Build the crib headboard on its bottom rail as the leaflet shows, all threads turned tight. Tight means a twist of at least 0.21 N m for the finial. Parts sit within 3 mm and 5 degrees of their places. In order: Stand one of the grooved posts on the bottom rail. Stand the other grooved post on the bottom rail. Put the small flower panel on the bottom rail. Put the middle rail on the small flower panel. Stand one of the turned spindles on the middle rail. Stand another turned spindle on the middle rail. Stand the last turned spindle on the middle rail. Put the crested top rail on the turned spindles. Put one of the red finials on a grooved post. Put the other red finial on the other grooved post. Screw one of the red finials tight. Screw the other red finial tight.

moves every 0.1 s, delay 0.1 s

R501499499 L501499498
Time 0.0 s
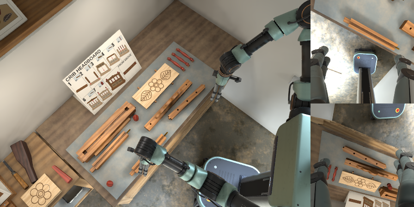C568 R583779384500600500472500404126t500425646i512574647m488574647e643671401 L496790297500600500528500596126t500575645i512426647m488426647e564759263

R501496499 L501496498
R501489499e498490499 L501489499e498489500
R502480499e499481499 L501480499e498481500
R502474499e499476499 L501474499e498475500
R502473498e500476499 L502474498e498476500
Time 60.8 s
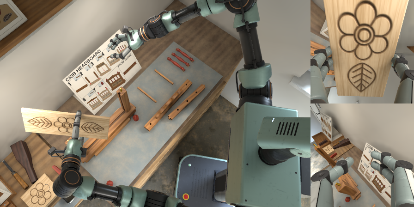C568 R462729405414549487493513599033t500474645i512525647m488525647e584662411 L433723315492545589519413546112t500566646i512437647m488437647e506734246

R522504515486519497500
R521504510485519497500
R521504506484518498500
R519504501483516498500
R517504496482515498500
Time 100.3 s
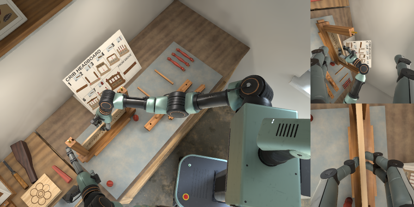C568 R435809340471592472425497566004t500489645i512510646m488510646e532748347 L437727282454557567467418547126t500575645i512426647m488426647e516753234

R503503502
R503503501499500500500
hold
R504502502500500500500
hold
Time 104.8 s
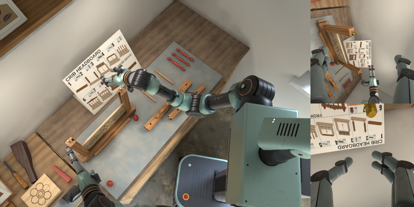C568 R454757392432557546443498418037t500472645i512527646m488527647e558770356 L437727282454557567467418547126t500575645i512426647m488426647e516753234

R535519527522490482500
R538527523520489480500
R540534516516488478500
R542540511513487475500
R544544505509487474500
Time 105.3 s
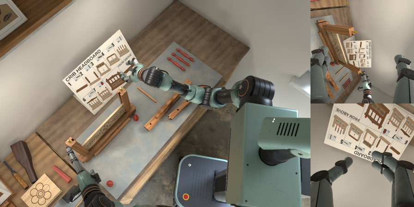C568 R474772403444564552469543415037t500472645i512527646m488527647e576774367 L437727283454557567467418547126t500575645i512426647m488426647e516753234

R545546499505486474500
R547547494502486474500
R548546492500486474500
R549543489498486475500
R551541487497486476500
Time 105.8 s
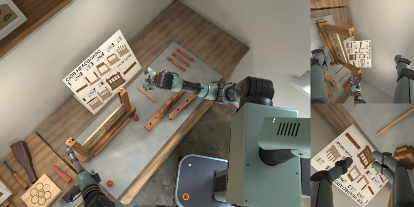C568 R498797401465583544514550415037t500472645i512527646m488527647e594775372 L437727283454557567467418547126t500575645i512426647m488426647e516753234

R552539486495486477500
R553536485494486477500
R556534483493486477500
R557531482492486477500
R557528482492487478500
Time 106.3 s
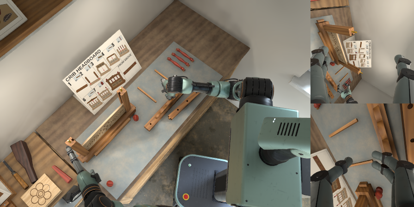C568 R527816392493595529552528419037t500472645i512527646m488527647e610773375 L437727283454557567467418547126t500575645i512426647m488426647e516753234

R554525483491488480500
R546520486492490484500
R537517489493492487500
R526514493495495491500
R516511496497498494500
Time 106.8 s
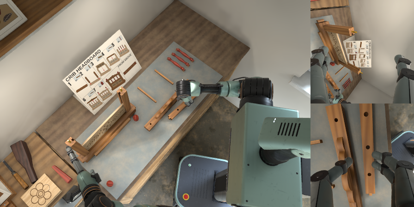C568 R549827386515597517569502428037t500472645i512527646m488527647e620770376 L437727283454557567467418547126t500575645i512426647m488426647e516753234

R508506498
hold
hold
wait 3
R500499500
hold
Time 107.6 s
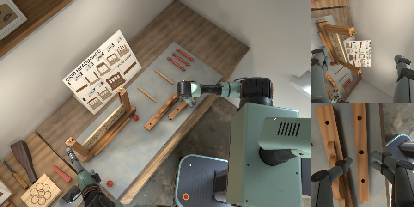C568 R551829386517597516569500428037t500472645i512527646m488527647e620770375 L437727283454557567467418547126t500575645i512426647m488426647e516753234

hold
hold
R502505500500499500500
R503511501
R504516502
R504518503
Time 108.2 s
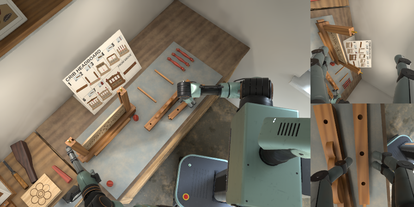C568 R551833386517597516570500428037t500472645i512527646m488527647e621771374 L437727283454557567467418547126t500575645i512426647m488426647e516753234

R505519504
R505518503
R503513502
R502507500
R501502500
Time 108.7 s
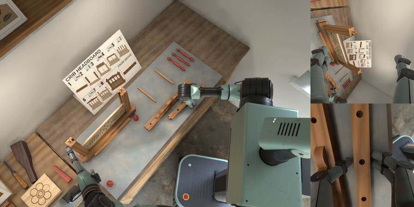C568 R553841388517597516570500428037t500472645i512527646m488527646e621772372 L437727283454557567467418547126t500575645i512426647m488426647e516753234

hold
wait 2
Rt500505500i500496500m500496500
hold
R500500500501500501500t500505500i500496500
Rt500505500i500496500m500496500
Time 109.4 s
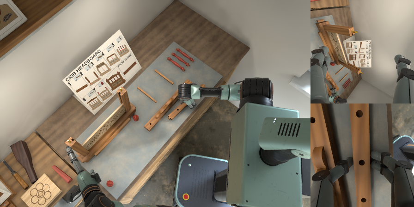C568 R553841388517597517570500429030t500476646i512523646m488525646e621772372 L437727282454557567467418547126t500575645i512426647m488426647e516753234

Rt500501500i500496500
Ri500496501m500496501
Rt500499500i500501500
Rm500496501
Rm500495500
Rm500494500
hold
Rt500505498i500497499m500496499
Rt500515495i500490497m500489496
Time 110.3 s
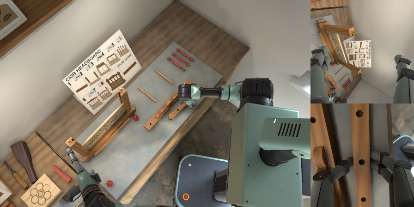C568 R553841388517597517570500429028t500476646i512523646m488521647e621772372 L437727282454557567467418547126t500575645i512426647m488426647e516753234

Rt500523491i500483495m500483494
Rt500524490i500482494m500480493
Rm500480493
R501500500i500482494
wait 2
R500492500
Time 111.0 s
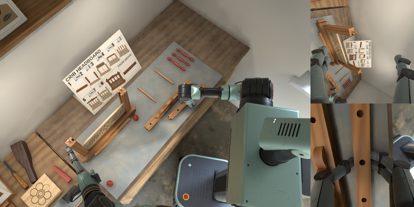C568 R553841388517597517570500429024t500479645i512521646m488520646e621772372 L437727282454557567467418547126t500575645i512426647m488426647e516753234

R500482499
R495470497502503503500t500521491i500484494m500482493
R490462495504507507500t500516494i500488496m500486495
R481459493506513513500t500518492i500486495m500484494
R473460493508518517500t500521491i500484494m500482493
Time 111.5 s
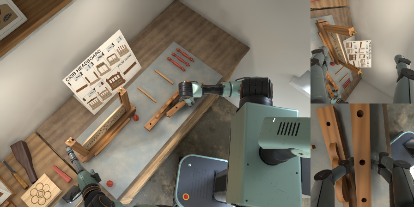C568 R548826386509597520562510423024t500479645i512521646m488520646e622769376 L437727283453557567467418547126t500575645i512426647m488426647e516753234

R468463496508522520500t500523490i500482494m500480493
R465466501508523520500
R464469506507523520500
R464471509506523520500
R463470513505523521500
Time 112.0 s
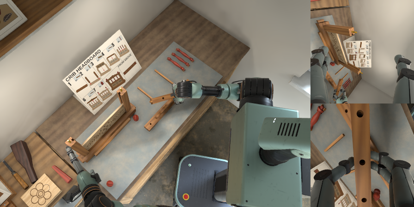C568 R529810388486593534519536409024t500479645i512521646m488520646e615773372 L437727283454557567467418547126t500575645i512426647m488426647e516753234

R462470515505523520500
R460469518504523521500
R460470519503523521500
R461469521502523521500
R460467521501524521500
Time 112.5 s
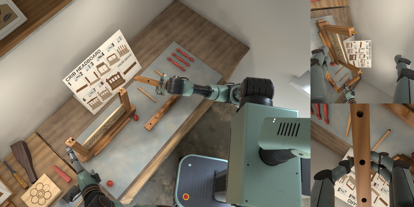C568 R508794398471583548467538414024t500479645i512521646m488520646e599776370 L437727283453557567467418547126t500575645i512426647m488426647e516753234

R460466521500524521500
R460467519499523521500
R460467518497523521500
R460466516495523521500
R460467513493522520500
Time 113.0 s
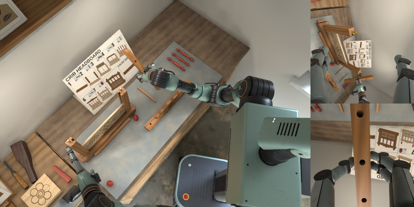C568 R487778408465573558424514436024t500479645i512521646m488520646e576774369 L437727283453557567467418547126t500575645i512426647m488426647e516753234

R461469510491522520500
R461471506489522519500
R461473501487521519500
R462477494485520517500
R462480488483520516500
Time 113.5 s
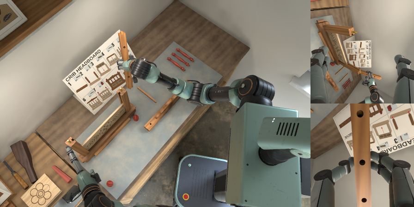C568 R465764411464574557407476472024t500479645i512521646m488520646e553764366 L437727283453557567467418547126t500575645i512426647m488426647e516753234

R462483480480519514500
R464488473478517512500
R467491465477517509500
R469493457475516507500
R471494447474516504500
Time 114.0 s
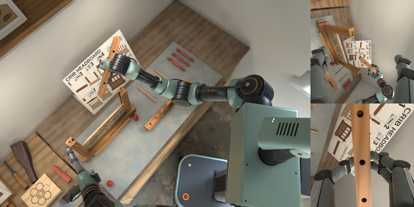C568 R446759395465586536411457516024t500479645i512520646m488520646e535749360 L437727283453557567467418547126t500575645i512426647m488426647e516753234

R475495442474515501500
R481496438474514498500
R486497436475514496500
R493498437478512494500
R498499439480511492500
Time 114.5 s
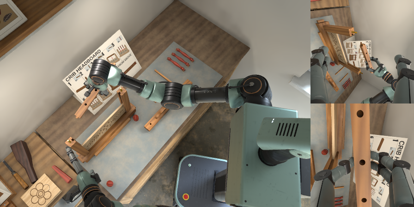C568 R436759363475597503419477554024t500479645i512520646m488520646e524734350 L437727282453557567467418547126t500575645i512426647m488426647e516753234

R502501449483508492500
R504503459487506492500i500482493
R504505472491504494500
R504506482495502497500
R503504493498501499500
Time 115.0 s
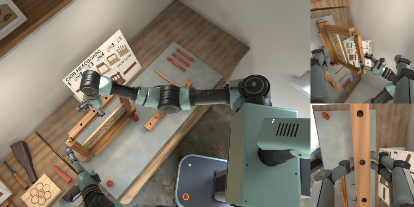C568 R437761343486598485424499565024t500479645i512520646m488520646e522729345 L437727282454557567467418547126t500575645i512426647m488426647e516753234

hold
hold
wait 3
R503498501
hold
hold
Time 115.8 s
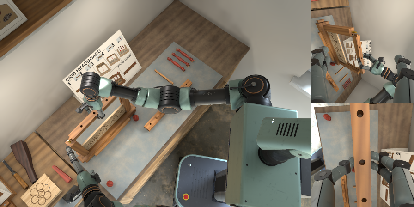C568 R438762343486598485424499565024t500479645i512520646m488520646e522729345 L437727282454557567467418547126t500575645i512426647m488426647e516753234

hold
R504502500500500501500
R505505501
R505505501500500501500
R503502501
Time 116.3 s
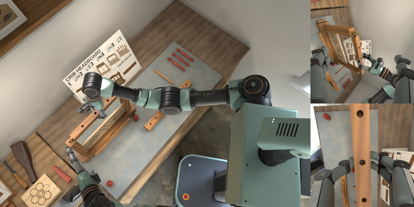C568 R439764343485598485424499565024t500479645i512520646m488520646e523732345 L437727282454557567467418547126t500575645i512426647m488426647e516753234

R502502500
R502504500
R502505500
R502504500
R501502499
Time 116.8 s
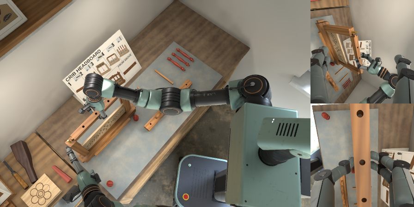C568 R438766343485598485424499565024t500479645i512520646m488520646e523733345 L437727282454557567467418547126t500575645i512426647m488426647e516753234

R501500498
R501501498499500501500
R502503500498500502500
R503503501498500502500
R503502501
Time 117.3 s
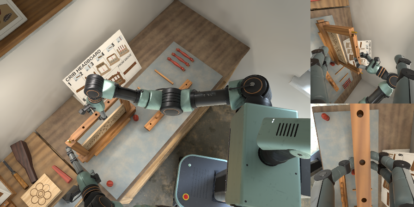C568 R438768343483597483424498565024t500479645i512520646m488520646e524735345 L437727282454557567467418547126t500575645i512426647m488426647e516753234

hold
hold
hold
R502501500
R502505500
R502512500
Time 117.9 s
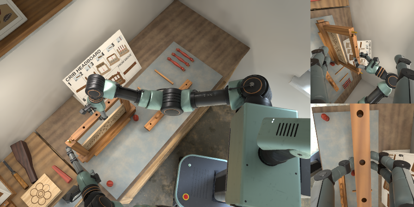C568 R438770343483597483424498565024t500479645i512520646m488520646e525736345 L437727282454557567467418547126t500575645i512426647m488426647e516753234

R502516500
R502521500t500522491i500481492
R502525500
R502528500
R502531500
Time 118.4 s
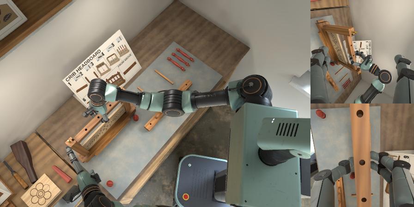C568 R438782343483597483424499565024t500479645i512520646m488520646e527740345 L437727282454557567467418547126t500575645i512426647m488426647e516753234

R502532500
R502531500
R502528500500500501500
R503523500
R503519500
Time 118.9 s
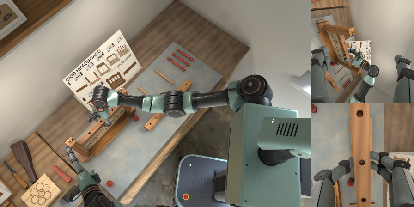C568 R438798343483597483424498565024t500479645i512520646m488520646e528743345 L437727282454557567467418547126t500575645i512426647m488426647e516753234

R502513500
R502507500
R502503500
hold
hold
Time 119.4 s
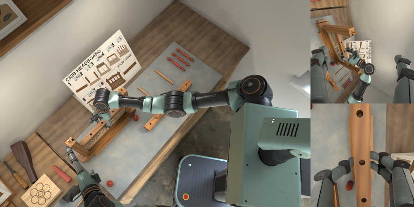C568 R438802343483597483424498565024t500479645i512520646m488520646e528742346 L437727282453557567467418547126t500575645i512426647m488426647e516753234

hold
Rt500517494i500486495m500485495
R502500499t500506499i500495499m500495499
Rt500499500i500501500m500501500
Rt500498500i500502500m500502500
Rt500497500i500503500m500503500
Rt500496500i500504500m500504500
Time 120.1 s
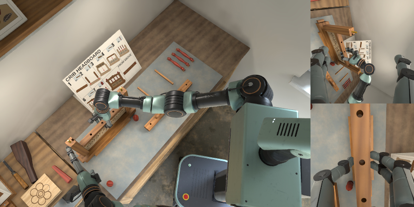C568 R438802343483597483424498565028t500476646i512522646m488522647e528742346 L437727282454557567467418547126t500575645i512426647m488426647e516753234

Rt500493500i500508500m500508500
Ri500506501
hold
Rm500502500
R503494501
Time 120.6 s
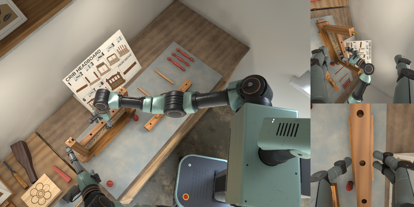C568 R438802343483597483424498565043t500469646i512530647m488530647e528743345 L437727282453557567467418547126t500575645i512426647m488426647e516753234

R504487502
R506478506499501500500
R509472512498504500500
R510466522497510502500
R509465533494517506500
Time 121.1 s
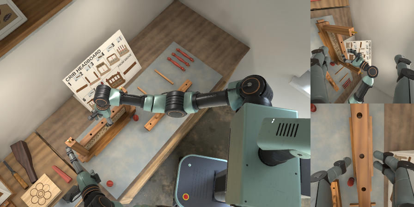C568 R440793346482597482427499568043t500469646i512530647m488530647e531746348 L437727282454557567467418547126t500575645i512426647m488426647e516753234

R504463540491520512500
R496463541490518517500
R493466547490516520500
R496478553490514521500
R503490560491513520500
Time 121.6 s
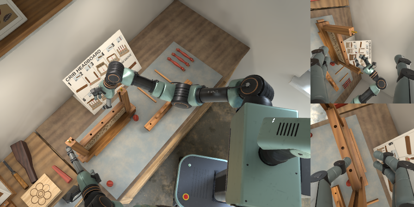C568 R439775368452584477452496588043t500469646i512530647m488530647e542754366 L437727282454557567467418547126t500575645i512426647m488426647e516753234

R510498562492513517500
R515500562493513515500
R518499558493512513500
R519499551495510511500
R517498541496508508500
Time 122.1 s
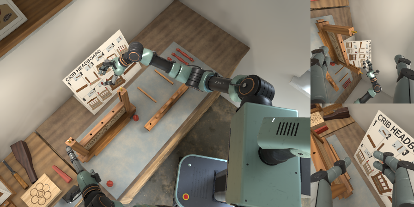C568 R444774399426565481473498596043t500469646i512530647m488530647e562757387 L437727283454557567467418547126t500575645i512426647m488426647e516753234

R514497531497507506500
R509497520498505504500
R506498512499503503500
hold
hold
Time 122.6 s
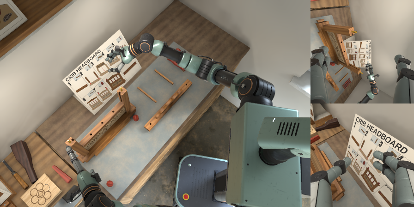C568 R449773412420558485482500598043t500469646i512530647m488530647e569756393 L437727283454557567467418547126t500575645i512426647m488426647e516753234

hold
hold
hold
R501499497
hold
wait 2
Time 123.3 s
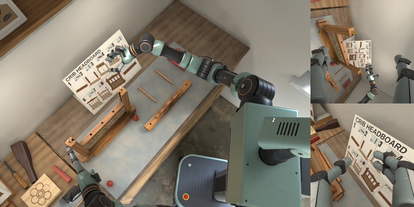C568 R448773411420558485482500598043t500469646i512530647m488530647e569756393 L437727283454557567467418547126t500575645i512426647m488426647e516753234

B496502499
B487508496
B478514493
B477515493
B485509496
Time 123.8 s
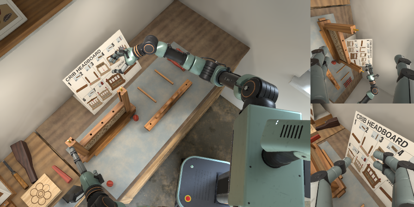C568 R457773408419558486484500599043t500469646i512530647m488530647e578756388 L443727280455558568468418548126t500575645i512426647m488426647e522753229

hold
hold
hold
hold
R504496498
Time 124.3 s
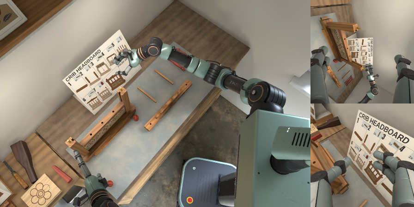C568 R456774408420558486484501599043t500469646i512530647m488530647e578756387 L442728280455558568467419548126t500575645i512426647m488426647e522753229

hold
hold
hold
hold
hold
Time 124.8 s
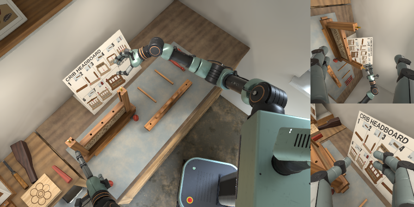C568 R458773407419558487484500599043t500469646i512530647m488530647e578756387 L445727279455557568468418548126t500575645i512426647m488426647e523753229

R500501500 L500501500
R503504498e499506499 L503504498e500506500
R504511498e499515499 L504512497e499514500
R503520498e498522499 L503521498e500521500
R500526499e497524497 L500527499e501525500
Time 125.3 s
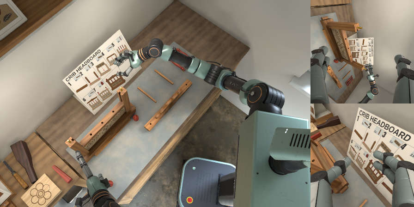C568 R459778407419558487484500599043t500469646i512530647m488530647e579761387 L445733279455557568468418548126t500575645i512426647m488426647e523759229

R499526499e497523497 L499527499e502524500
R500522499e497522498 L500523499e500522500
R501519499e498522499 L502520499e499521500
R502519499e498522499 L503520498e499521500
R502517499e497521500 L502517498e498519500
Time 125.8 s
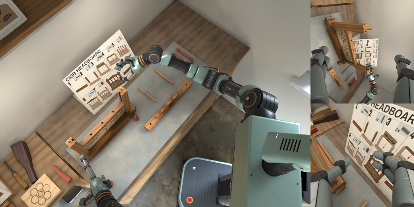C568 R458791407419558487484500599043t500469646i512530647m488530647e579773387 L445745279455557568468418548126t500575645i512426647m488426647e523771229

R501511499e497517500 L501511499e496514501
hold
hold
hold
L502500498
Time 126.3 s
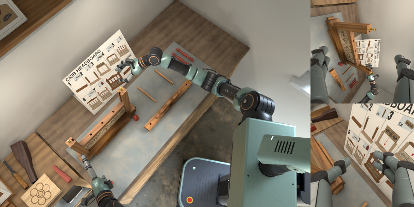C568 R458794408419558487484500599043t500469646i512530647m488530647e578777387 L444748279455557568468418548126t500575645i512426647m488426647e523774229

hold
R504501501499501499500t500505500i500494500m500495500
R508503505498502498500
R515506511497504495500t500505500i500494500m500495500
R523510518495507493500t500505500i500495500m500495500
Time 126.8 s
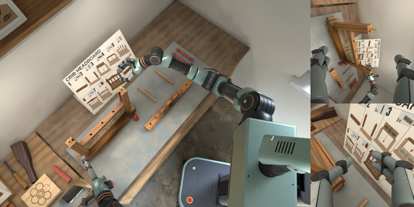C568 R461796410421560488487503599034t500474646i512524647m488526647e580777389 L444748279455557568468418548126t500575645i512426647m488426647e523774229

R531514524493509490500t500502499i500498499m500498499
R538518529491512486500t500509497i500493498m500493498
R543519532491514484500t500502499i500498499m500498499
R546521533492514483500t500507499i500494499m500495499
R549522532493514482500t500498502i500501501m500500501
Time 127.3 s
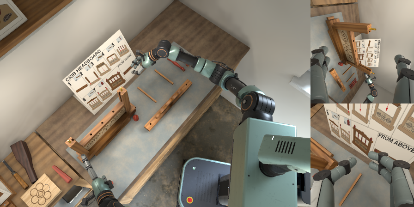C568 R481806426436576493511518598022t500480644i512519646m488520645e591771397 L445748279455557568468418548126t500575645i512426647m488426647e523774229

R549521530494514481500t500501500i500499500m500499500
R551521529495514480500t500497501i500503501m500501501
R552519527496514480500
R554518525497514480500
R555516524497513481500
